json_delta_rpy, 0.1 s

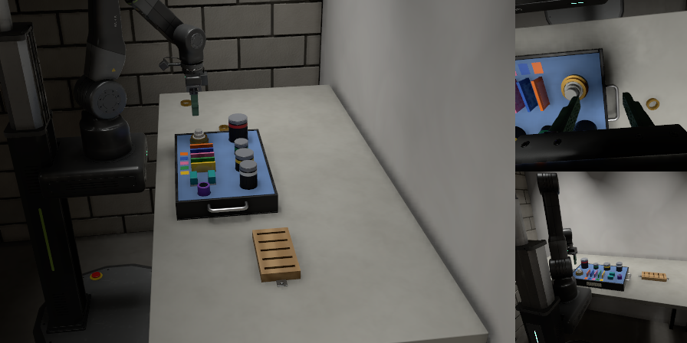R 334 95 150, 0 -1 -100, 0 100 -1, 64. Base. Camera 313 -1698 903, 11 87 -49, 99 -13 -1

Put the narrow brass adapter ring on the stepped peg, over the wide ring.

{"arm": {"position": {"x": -2.4, "y": 24.3, "z": -1.7}}}
